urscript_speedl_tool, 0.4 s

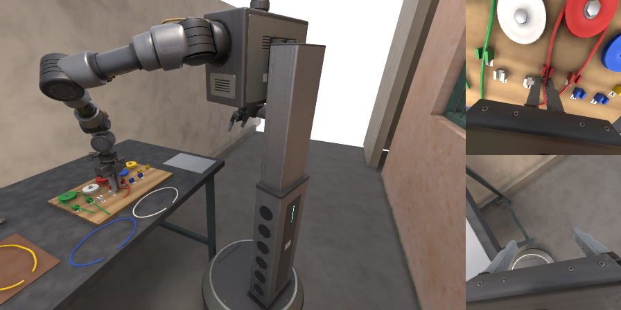R 26 415 1317, -30 91 30, 70 0 71, 110. L -492 522 799, 4 100 -1, 38 0 92, 13. Base. Camera 1353, 1 42 91, 100 -1 0

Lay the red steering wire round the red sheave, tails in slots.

speedl(in_tool([0.000, 0.000, 0.000, 0.00, 0.00, 0.00]), a=5) # right
rq_move(0) # right
speedl(in_tool([-0.003, 0.013, -0.007, 0.00, 0.08, -0.48]), a=5) # left
rq_move(203) # left
set_base([0.000, 0.000, 0.000])
